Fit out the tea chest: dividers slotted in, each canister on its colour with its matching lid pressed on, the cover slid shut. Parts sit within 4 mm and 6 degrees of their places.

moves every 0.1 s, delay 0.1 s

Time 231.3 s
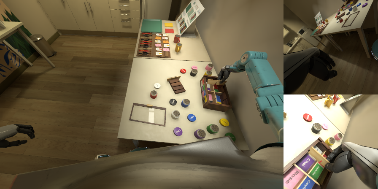C556 R637632362503596472523526594000t515539624i524553625m507553625e611573284 L374619272500600500447500415012t515467624i524440625m506439625e382564187 E491557

R499502501
R499503501500500502500
R500504500501500503500
R501505499501500504500
R501505499501500505500
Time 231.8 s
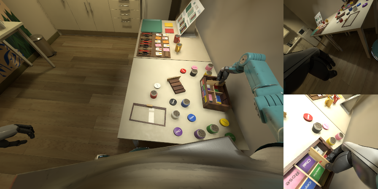C556 R637634362499596473522526594000t515539624i524553625m507553625e610574285 L374619272500600500447500415012t515467624i524440625m506439625e382564187 E491557

R501505500501500504500
R501504500501500503500
R501503500
hold
hold
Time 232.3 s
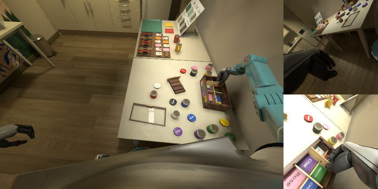C556 R637635362495596474521526594000t515539624i524553625m507553625e610573286 L374619272500600500447500415012t515467624i524440625m506439625e382564187 E491557

hold
R501500499500500501500
R501501499500501502500
R501502500
R500504500
R500504501
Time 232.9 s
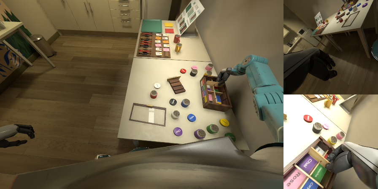C556 R637636362493596474521527594000t515539624i524553625m507553625e609573286 L374619272500600500447500415012t515467624i524440625m506439625e382564187 E491557

R501503502
R501502503
R501502503501500500500
R500502500507500498500t501513496i499496498
R499502497513500497500
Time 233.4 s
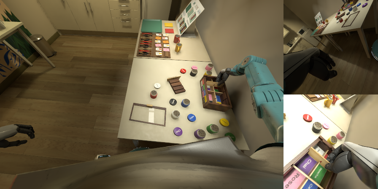C556 R638637363494597478522523595000t515538624i524552625m507552624e610574285 L374619272500600500447500415012t515467624i524440625m506439625e382564187 E491557

R499503495517500496500
R499503495517500497500
R499502497511500498500
hold
hold
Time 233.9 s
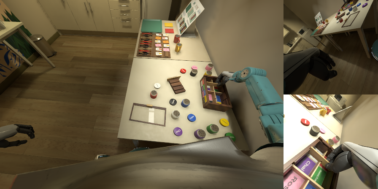C556 R637638362499600499522502597000t515539624i524553625m507553624e614581270 L374619272500600500447500415012t515467624i524440625m506439625e382564187 E491557

hold
R499502500500500497500
R499504500500500495500
R499505500500500496500
R499504500500500498500
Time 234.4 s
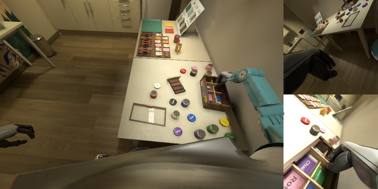C556 R637639362503600499522501597000t515539624i524553625m507553625e613582269 L374619272500600500447500415012t515467624i524440625m506439625e382564187 E491557

R499503500
R499502500501500501500
R500503500501500502500
R501504500501500504500
R501503500
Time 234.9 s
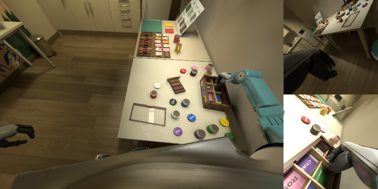C556 R637641362501600500522500597000t515539624i524553625m507553625e613582270 L374619272500600500447500415012t515467624i524440625m506439625e382564187 E491557

hold
Ri499497499m498493497
hold
hold
R500504500
R500508500499500499500
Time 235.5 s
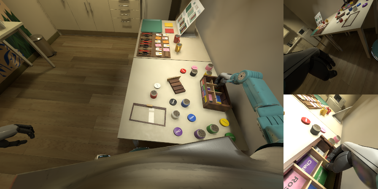C556 R637642362500600500522500597000t514539624i524554625m506553625e613583270 L374619272500600500447500415012t515467624i524440625m506439625e382564187 E491557

R500509500
R500507501
hold
R500502500
hold
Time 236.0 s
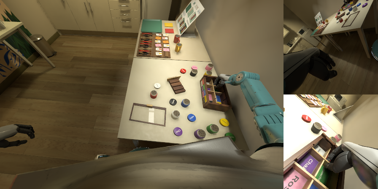C556 R637644362501600499522501597000t514539624i524553625m506553625e612583271 L374619272500600500447500415012t515467624i524440625m506439625e382564187 E491557

hold
Rt501507498i500498499m500496498
Rt500499500i500499500m500499500
Ri500501500m500501500
Rt500499500i500502500m500502500
Rt500499500i500503500m500503500
Rt500498500i500504500m500503500
Rt501496499i500505500m500505500
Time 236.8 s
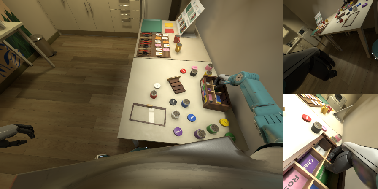C556 R637645362501600499522501597005t514536625i524556625m506556625e611583271 L374619272500600500447500415012t515467624i524440625m506439625e382564187 E491557

Rm500505500
hold
Rt500499500m501502500
R500493500
R500480500
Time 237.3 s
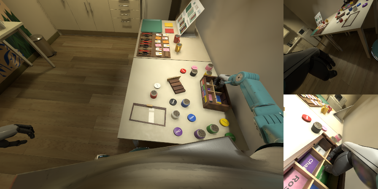C556 R637644362501600499522501597013t515532624i524560625m506561625e612583271 L374619272500600500447500415012t515467624i524440625m506439625e382564187 E491557

R499466501
R495456502500499500500
R483461506500496501500
R466475511501493501500
R454489516501491500500
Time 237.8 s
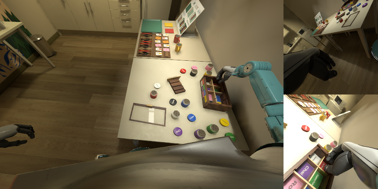C556 R630627364500600500517500598013t515533624i524560625m507561625e616579269 L374619272500600500447500415012t515467624i524440625m506439625e382564187 E491557

R450497517501490500500
R449500518501489500500
R449500518502489501500
R449500517502490501500
R450500517502490500500
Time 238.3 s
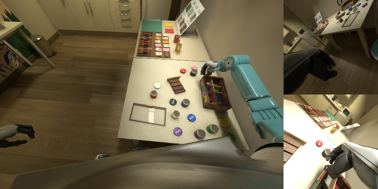C556 R604626374500600503499497600013t515533624i524560625m507561625e608583277 L374619272500600500447500415012t515467624i524440625m506439625e382564187 E491557

R449500517502489500500
R450500518501489501500
R450502517501490501500
R451506517502490501500
R460513514502492500500
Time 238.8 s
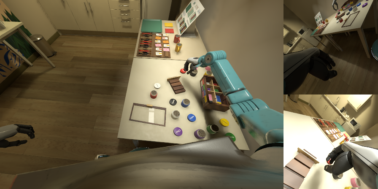C556 R578627383499600505480495598013t515533624i524560625m507561625e596586287 L374619272500600500447500415012t515467624i524440625m506439625e382564187 E491557

R475522509501495500500
R488522503
R496512501
R500503500
hold
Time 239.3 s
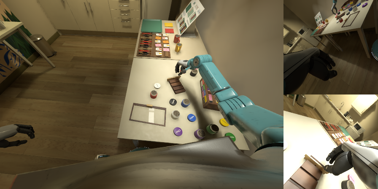C556 R571634386499600506476494597013t515533624i524560625m507561625e590587289 L374619272500600500447500415012t515467624i524440625m506439625e382564187 E491557

hold
R501513500500499501500
R501525500
R500529499
R500523500
R499514500
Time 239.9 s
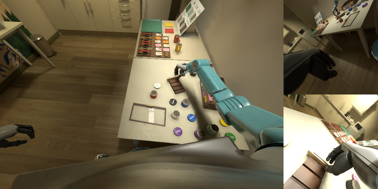C556 R571643385498600506475494597013t515533624i524560625m507561625e587588289 L374619272500600500447500415012t515467624i524440625m506439625e382564187 E491557

hold
hold
hold
Rt500504500i500497500m500496500
hold
Rt500504500i500496500m500495500
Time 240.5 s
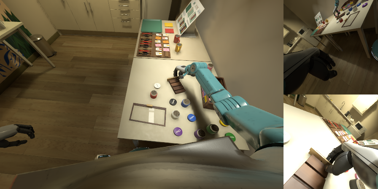C556 R571646386498600506475494597010t515534624i524559625m507559625e587588289 L374619272500600500447500415012t515467624i524440625m506439625e382564187 E491557

Rt500504500i500496500m500495500
Rt500504500i500496500m500495500
Ri500496500m500495500
Rt500499500i500496500m499500500
Rt501503499i500499500m499498499
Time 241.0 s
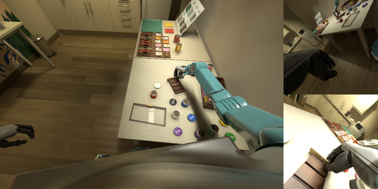C556 R571645386498600506475494597001t515537625i524554625m507554626e587588289 L374619272500600500447500415012t515467624i524440625m506439625e382564187 E491557

Rt501509497i499498499m499496498
Rt501514495i498496498m500494497
R500492500m500494497
R501478500t501513496i499494498m500493497
R505464497t501512496
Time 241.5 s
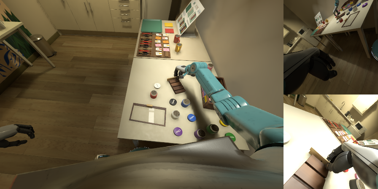C556 R571643386498600506475494597000t515539624i523554625m507553625e588588289 L374619272500600500447500415012t515467624i524440625m506439625e382564187 E491557

R510455492499502500500
R520457484497505499500
R531469475495507499500
R539482468493509499500
R543493465493510500500
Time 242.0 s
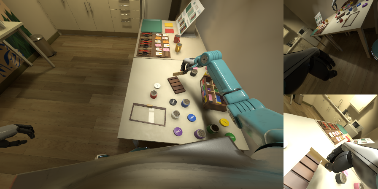C556 R581624377499600502482498598000t515539624i524553625m507553626e601585282 L374619272500600500447500415012t515467624i524440625m506439625e382564187 E491557

R545499464493510500500
R545501464492510500500
R545500464492510500500
R545500464493510500500
R545501465493510500500
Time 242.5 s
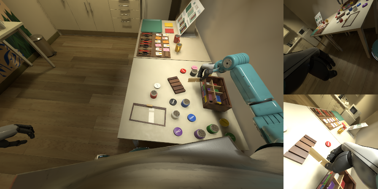C556 R603623358499599489500511599000t515539624i524553625m507553626e615581266 L374619272500600500447500415012t515467624i524440625m506439625e382564187 E491557

R544501465492510500500
R544501465492510501500
R545500464493510501500
R538506469494508500500
R525515480496505500500
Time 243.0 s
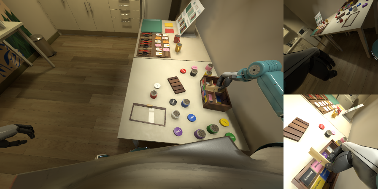C556 R626624339494597478518523596000t515539624i524553625m507553626e623575253 L374619272500600500447500415012t515467624i524440625m506439625e382564187 E491557

R513518490497503500500
R505510496
R501503499
hold
hold
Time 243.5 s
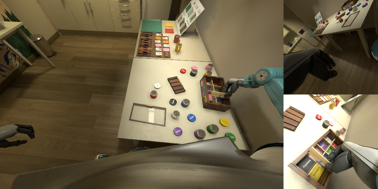C556 R631629334493597475521526594000t515539624i524553625m507553626e623576252 L374619272500600500447500415012t515467624i524440625m506439625e382564187 E491557

R499502500501500497500
R498503500501499495500
R497504500500499494500
R498504500500499494500
R499506500500500495500
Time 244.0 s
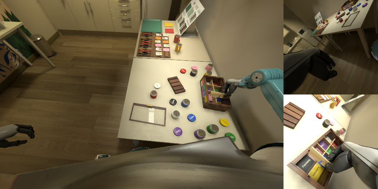C556 R631630335501597476522524595000t515539624i524553625m507553626e623577251 L374619272500600500447500415012t515467624i524440625m506439625e382564187 E491557

R499508500
R498505500
R498502500
R499502500501499502500
R501504500501499504500
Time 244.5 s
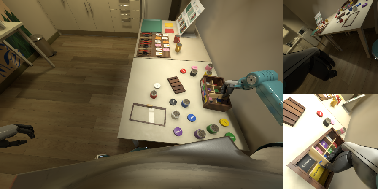C556 R630633335503597476522523595000t515539624i524553625m507553626e622578251 L374619272500600500447500415012t515467624i524440625m506439625e382564187 E491557

R501506500501500505500
R501505500501500504500
R501505500501500504500
R501504500
R501503500
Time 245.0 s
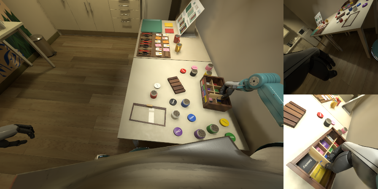C556 R631635335496597477520523595000t515539624i524553625m507553626e622579251 L374619272500600500447500415012t515467624i524440625m506439625e382564187 E491557

hold
hold
hold
R500500500500501501500
R500502499
R500504499
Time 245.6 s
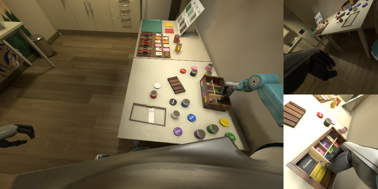C556 R631636334495597477521523595000t515539624i524553625m507553626e621579251 L374619272500600500447500415012t515467624i524440625m506439625e382564187 E491557

R500505500
R500504502
R501503502
R501503502
R501502503501500500500
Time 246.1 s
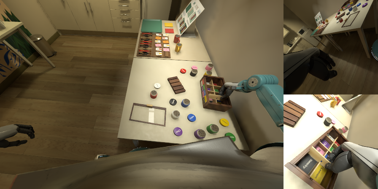C556 R631638335495597477521523595000t515539624i524553625m507553625e621580251 L374619272500600500447500415012t515467624i524440625m506439625e382564187 E491557

R500502501507500498500
R499502498514500497500
R499503495517500496500
R500503495517500496500
R500501497511500498500
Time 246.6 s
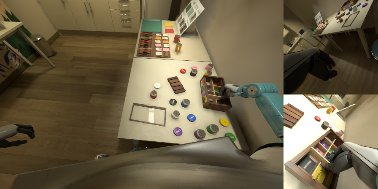C556 R631639334500600499522501598000t515538624i524553625m507552625e618584240 L374619272500600500447500415012t515467624i524440625m506439625e382564187 E491557

hold
R500500500
hold
hold
R500501500501500498500
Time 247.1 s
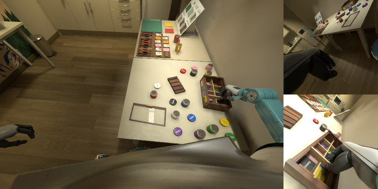C556 R631639334500600502522498598000t515538624i524553625m507552625e617585238 L374619272500600500447500415012t515467624i524440625m506439625e382564187 E491557

R499501500502500496500
R499502499502500496500
R499502499501500497500
R500502500501500498500
R500503500
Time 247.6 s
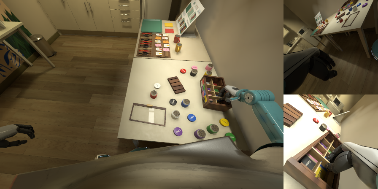C556 R631640334506600505521494598000t515538624i524553625m507552625e616586237 L374619272500600500447500415012t515467624i524440625m506439625e382564187 E491557

R500503500
R499502500
R499503500500500502500
R500504500501500504500
R501503500
